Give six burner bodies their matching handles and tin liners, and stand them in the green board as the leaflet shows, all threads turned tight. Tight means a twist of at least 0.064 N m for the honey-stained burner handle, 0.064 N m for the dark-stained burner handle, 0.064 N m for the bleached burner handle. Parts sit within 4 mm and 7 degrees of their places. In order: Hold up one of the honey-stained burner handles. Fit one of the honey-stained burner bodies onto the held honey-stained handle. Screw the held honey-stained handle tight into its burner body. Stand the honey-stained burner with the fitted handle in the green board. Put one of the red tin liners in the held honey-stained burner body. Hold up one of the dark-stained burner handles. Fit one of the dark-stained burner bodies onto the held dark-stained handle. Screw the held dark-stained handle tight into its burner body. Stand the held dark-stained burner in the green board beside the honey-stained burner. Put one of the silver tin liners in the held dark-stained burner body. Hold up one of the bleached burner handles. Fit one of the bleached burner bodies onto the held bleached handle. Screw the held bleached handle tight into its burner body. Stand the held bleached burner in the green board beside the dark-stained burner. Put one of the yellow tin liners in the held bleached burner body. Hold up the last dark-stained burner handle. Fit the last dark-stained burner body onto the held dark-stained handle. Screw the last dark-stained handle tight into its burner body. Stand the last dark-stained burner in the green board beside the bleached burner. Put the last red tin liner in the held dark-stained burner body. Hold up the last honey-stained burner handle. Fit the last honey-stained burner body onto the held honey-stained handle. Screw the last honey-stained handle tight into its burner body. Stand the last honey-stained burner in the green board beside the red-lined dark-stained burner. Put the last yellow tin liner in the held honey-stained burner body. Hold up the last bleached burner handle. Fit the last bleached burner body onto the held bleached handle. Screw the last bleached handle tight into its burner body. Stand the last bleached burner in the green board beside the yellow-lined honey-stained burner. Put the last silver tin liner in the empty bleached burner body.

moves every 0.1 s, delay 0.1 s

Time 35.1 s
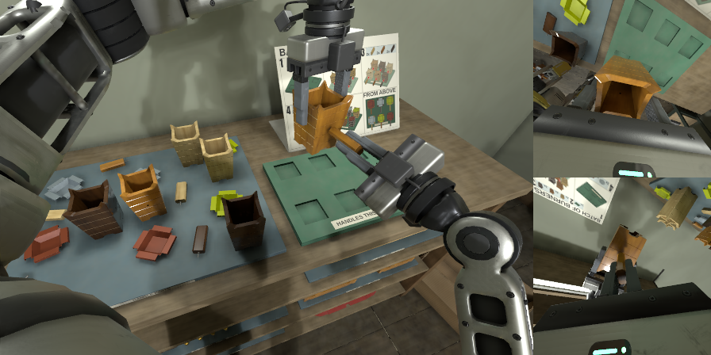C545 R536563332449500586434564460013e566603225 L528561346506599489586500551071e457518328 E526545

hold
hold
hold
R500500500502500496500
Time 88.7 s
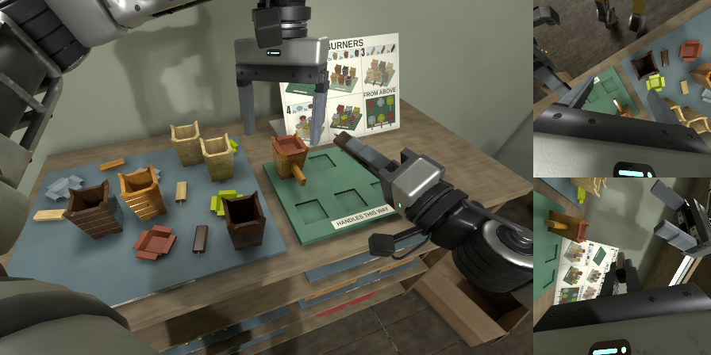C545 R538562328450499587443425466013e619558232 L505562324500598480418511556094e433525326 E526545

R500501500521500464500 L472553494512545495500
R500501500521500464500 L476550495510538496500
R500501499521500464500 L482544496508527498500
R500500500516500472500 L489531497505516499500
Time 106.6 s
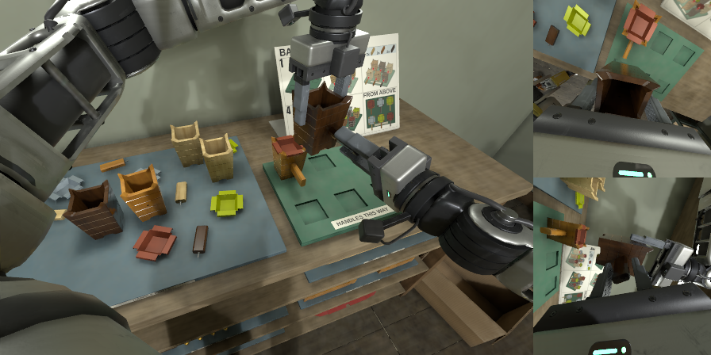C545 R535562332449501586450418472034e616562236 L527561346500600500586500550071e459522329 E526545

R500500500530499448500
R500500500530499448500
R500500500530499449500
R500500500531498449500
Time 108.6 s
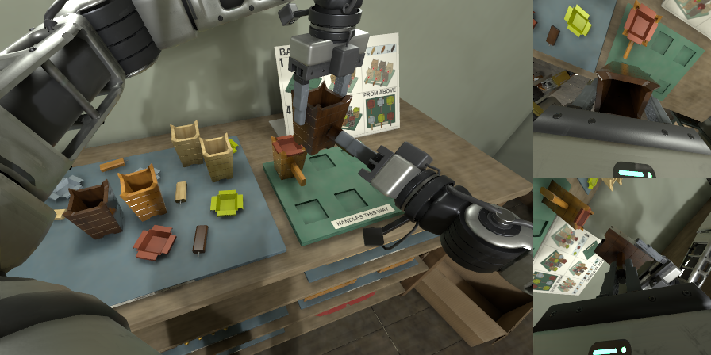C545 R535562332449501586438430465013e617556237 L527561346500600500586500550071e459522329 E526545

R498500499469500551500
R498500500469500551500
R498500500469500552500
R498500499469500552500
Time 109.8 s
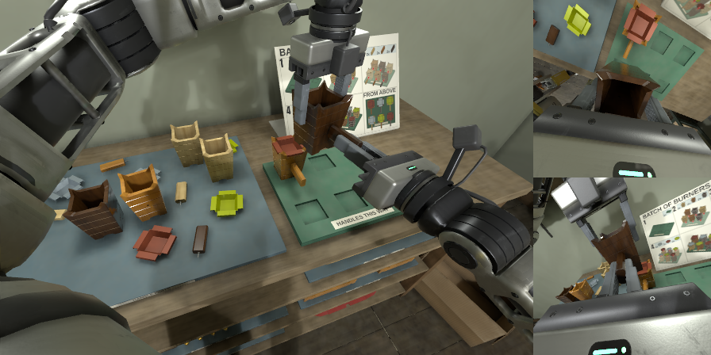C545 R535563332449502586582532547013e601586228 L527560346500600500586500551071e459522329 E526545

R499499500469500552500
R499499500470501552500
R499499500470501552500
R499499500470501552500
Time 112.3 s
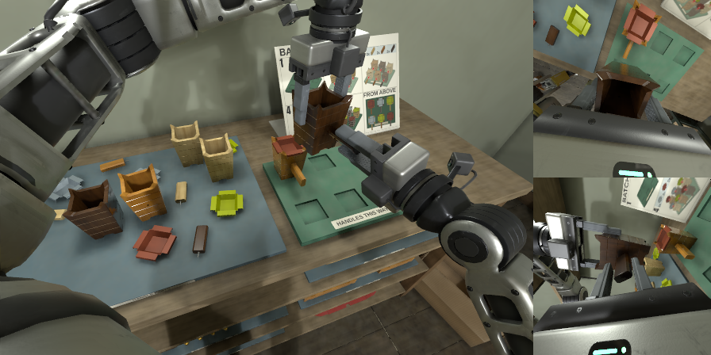C545 R535562332449502586542588523034e588596226 L527561346500600500586500550071e459522329 E526545

R500500500531499449500
R500501500531499448500
R500500500531499448500
R500500500530499448500
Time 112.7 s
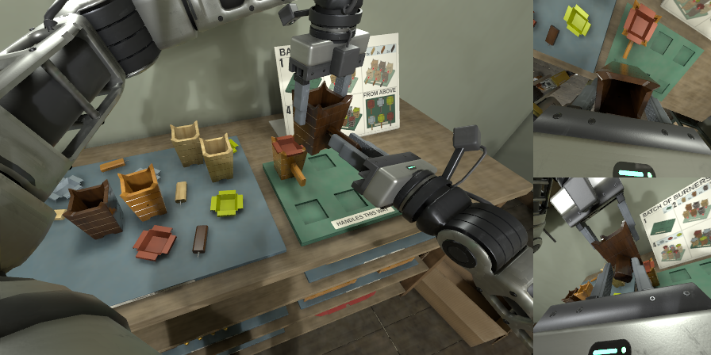C545 R535562332449501586586506551034e604583229 L527561346500600500586500550071e459522329 E526545

R500500499530499449500
R500500499531499449500
R500500500531499448500
R500500500530499448500
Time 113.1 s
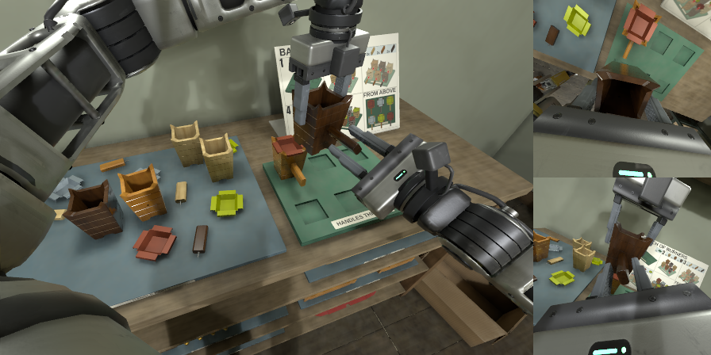C545 R535562332449501586564434539034e609576231 L527560346500600500586500550071e459522329 E526545

R500500500530499449500
R500500500531499449500
R500500500531499449500
R500500500531499448500
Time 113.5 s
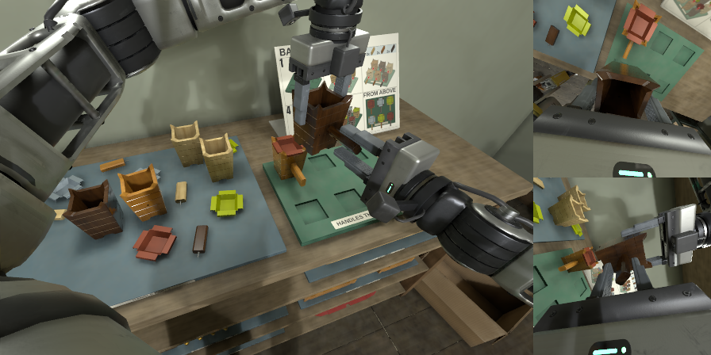C545 R535562332448501586485401492034e615565235 L527560346500600500586500550071e459522329 E526545

R500500500531499448500
R500500500531499449500e507470510
R500500500530499449500
R500499500530500449500
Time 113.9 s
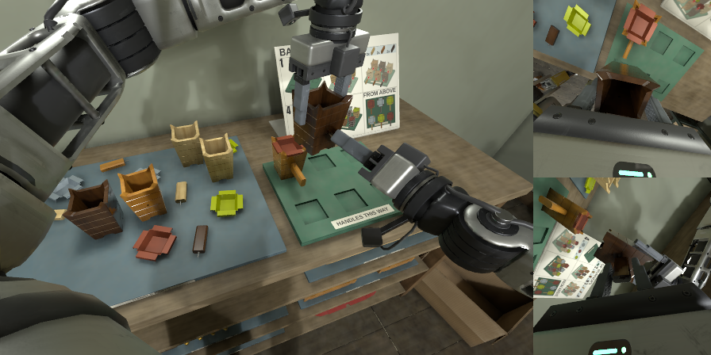C545 R535563332448501586430442458034e617556238 L527561346500600500586500550071e459522329 E526545

R500500500531499449500
R500500500531499448500
R500500500531499448500
R500500500524499460466
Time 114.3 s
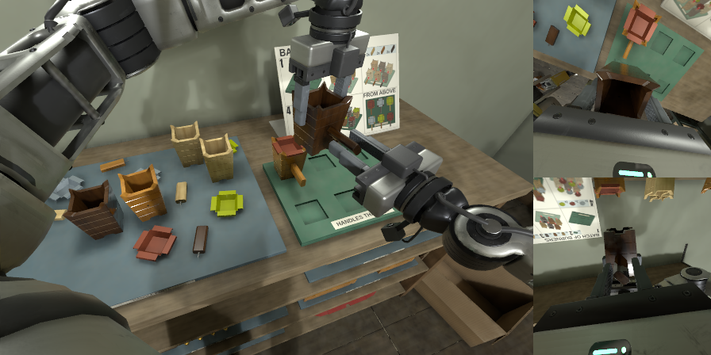C545 R535563332449501586421538452034e618540244 L527561346500600500586500550071e459523329 E526545

R500500500511500481500
R500500500502500495500
hold
R499501500493500512500
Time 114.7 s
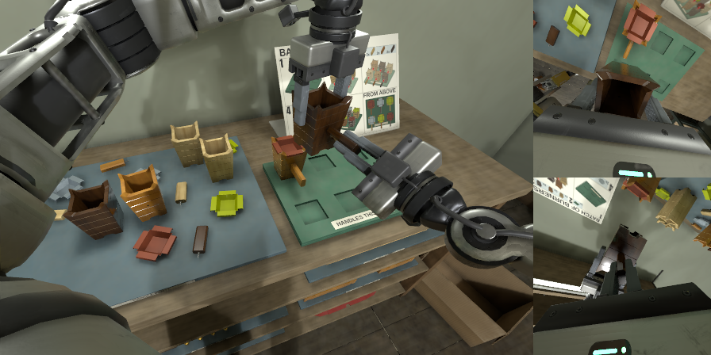C545 R535563332449501586435565460013e618537245 L527561346500600500586500550071e459523329 E526545

R499501500480500532500
R500500500471500547500
R499500500469501552500
R499501500469501552500
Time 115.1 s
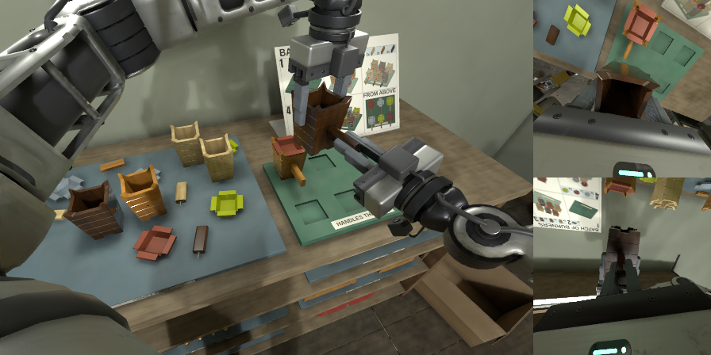C545 R535563332449501586417523450013e618545242 L527561346500600500586500551071e459523329 E526545

R499501500469500551500
R499500500469500551500
R499500499468500552500
R498500499468500552500
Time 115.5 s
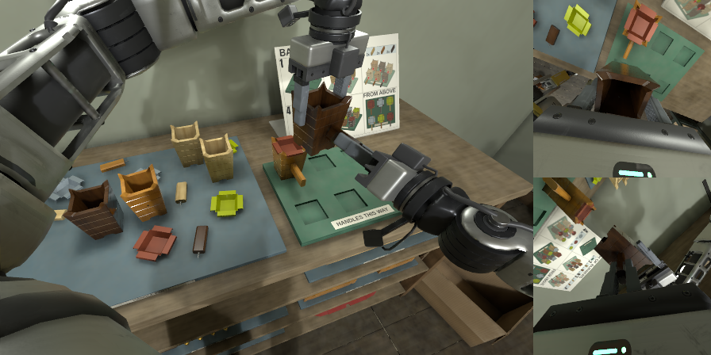C545 R535563332450501586438430465013e616560236 L527561346500600500586500551071e459523329 E526545

R498500500469499552500
R498500500470499552500
R498500499470500551500
R498500499469500551500
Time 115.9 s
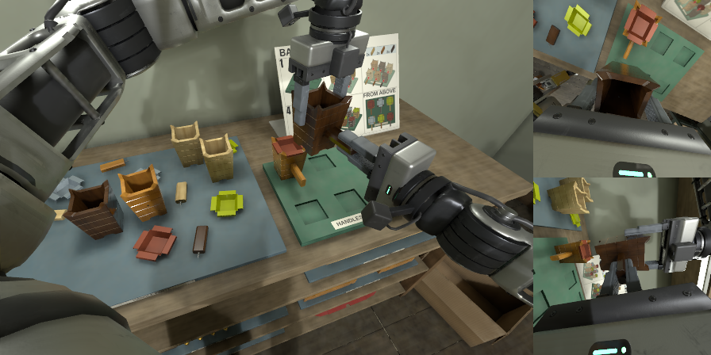C545 R535563332450501586499400501013e614568234 L527561346500600500586500551071e459523329 E526545

R498500500469499552500e491516496
R498500500470499552500
R498500500470500552500
R498499499470500552500
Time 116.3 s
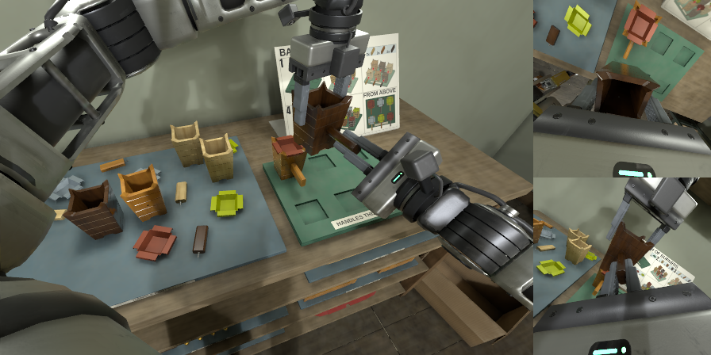C545 R535563332449502586566437540013e609576231 L527561346500600501586500551071e459522329 E526545

R498499500469500552500
R499499500470500552500
R499500500470500552500
R498500500470500552500e475522495
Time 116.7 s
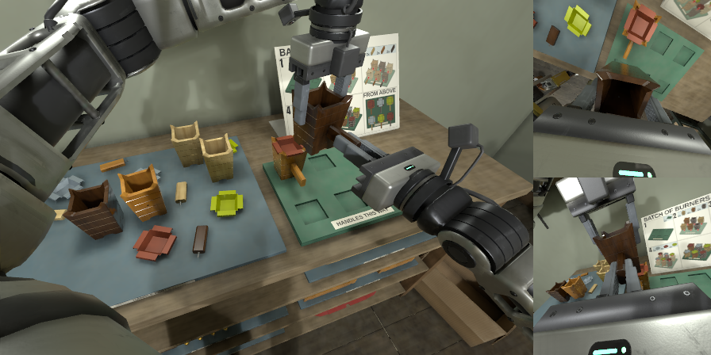C545 R535563332449502586584521549013e601586228 L527560346500600500586500550071e459522329 E526545

R498500500470500552500
R499500500469500552500
R499499500469500552500
R498500500470500551500
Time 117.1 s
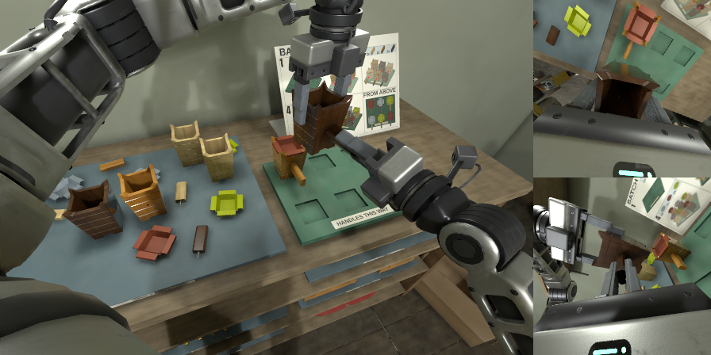C545 R535562332449502586530594516013e583598226 L527560346500600500586500551071e459522329 E526545

R498500500470500551500
R498500500469500552500
R499500500469500552500
R499500500476500540500
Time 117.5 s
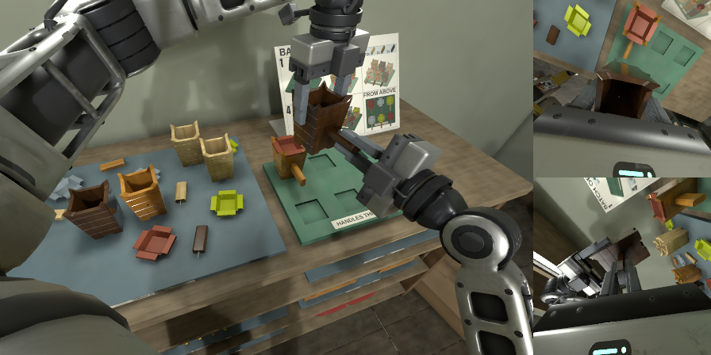C545 R535562332449501586464591477013e568603226 L527560346500600500586500551071e459522329 E526545

R499500500488500520500
hold
hold
R499500500500499499521
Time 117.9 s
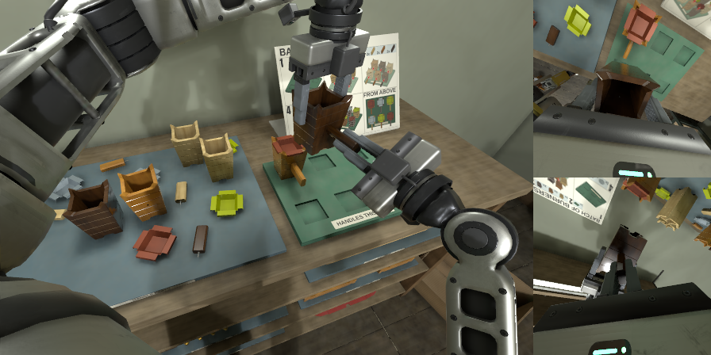C545 R535562332449501586434564460013e559604227 L527560346500600500586500550071e459522329 E526545

hold
hold
hold
R500500500503500497500
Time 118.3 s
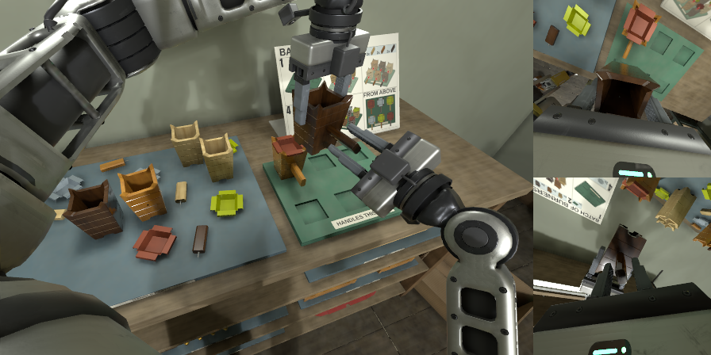C545 R535562332449502586435565460034e559604227 L527560346500600500586500550071e459522329 E526545

R500500500513500479500
R500500500524500459500
R500500500530499449500
R500500500531499448500
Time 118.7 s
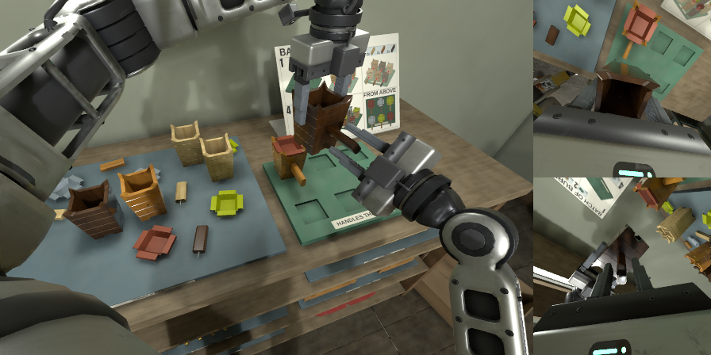C545 R535562332449502586459587474034e566603226 L527560346500600500586500550071e459522329 E526545

R500500500531499448500
R500500500531499448500
R500500500531498448500
R500500500531498449500
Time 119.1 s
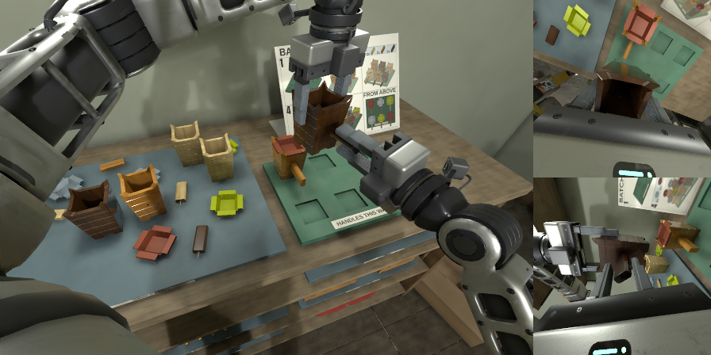C545 R534562332449502586533592518034e585597227 L527560346500600500586500550071e459522329 E526545

R500500500531499449500
R499500499531499448500
R499500499531499448500
R500500500530499449500
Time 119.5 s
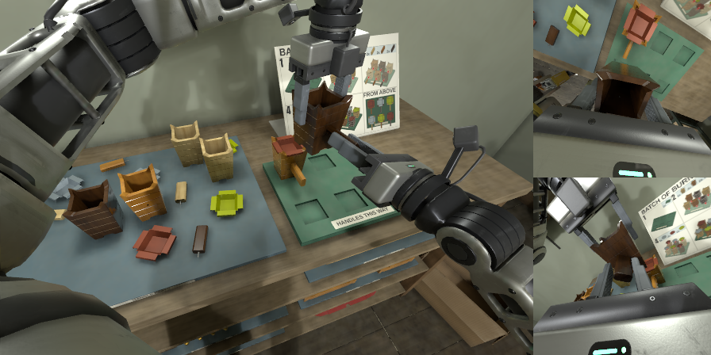C545 R534562332449501586583528549034e600587229 L527560346500600500586500550071e459522329 E526545

R500500500530499449500
R500500500531499448500
R500500500531499448500
R500500500531499449500
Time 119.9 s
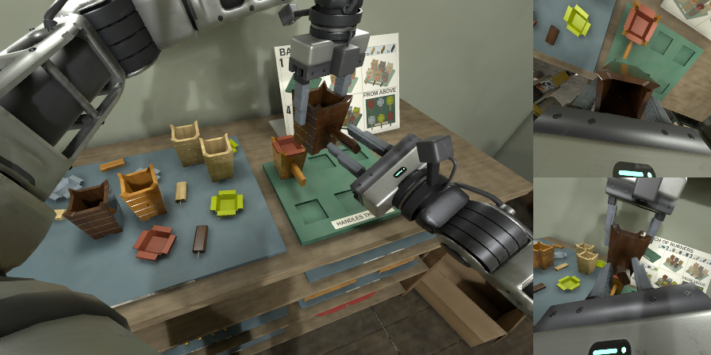C545 R534562332449502586570442543034e608577232 L527560346500600500586500550071e459522329 E526545

R500500500531499449500
R500500500530499449500
R500500500530499448500
R500500500531499448500
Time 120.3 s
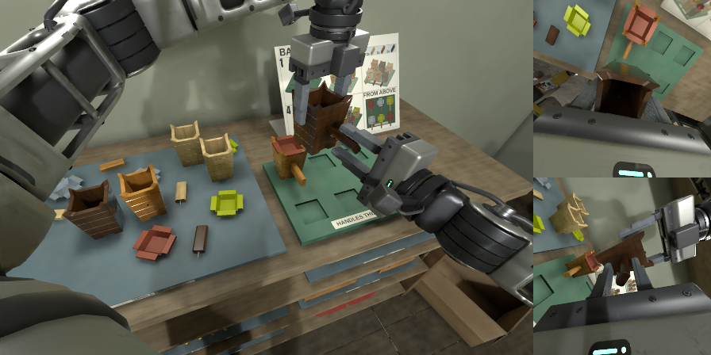C545 R534562332449501586504400504034e613568234 L527560346500600500586500550071e459522329 E526545

R500500500531499449500e508475508
R500500500531499449500
R500500500531499449500
R500500500531499449500
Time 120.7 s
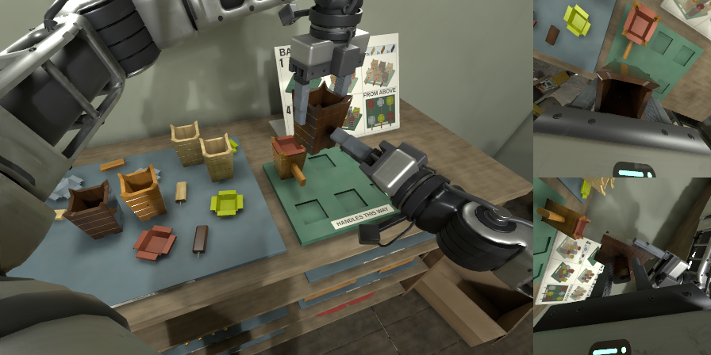C545 R534562332449501586436433463034e617557238 L527561346500600500586500550071e459522329 E526545

R500500500531499449500
R500500500530499448500
R500500500530499448500e499464513
R500500500529499452466
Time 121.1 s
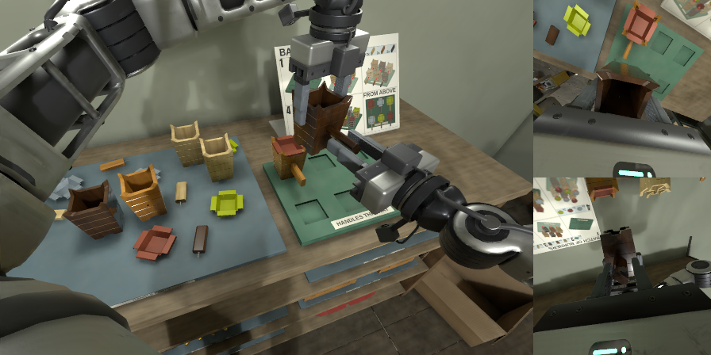C545 R534563332449501586416516449034e618545242 L527561346500600500586500550071e459522329 E526545

R500500500518499470500
R500500500506500489500
hold
R499501500497500504500
